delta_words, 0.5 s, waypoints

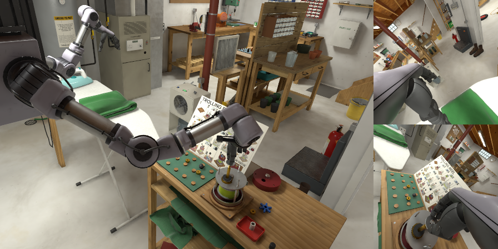R 212 581 743, 0 100 1, 11 -1 99, 17, tips 14 29 125, 22 60 126, 5 63 126, -12 43 55, -28 41 51. L -437 390 1496, 0 100 0, -73 0 -68, 96, tips 15 12 123, 26 -105 124, 5 -106 125, -16 -106 122, -40 -102 103. Base. Camera 805, 4 51 86, 100 -7 0

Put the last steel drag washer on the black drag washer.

R left 1 down 20 tipaway 0 close 14t502514497i499493498m500494498r500500500l500499500 L right 0t500500500 B500500500
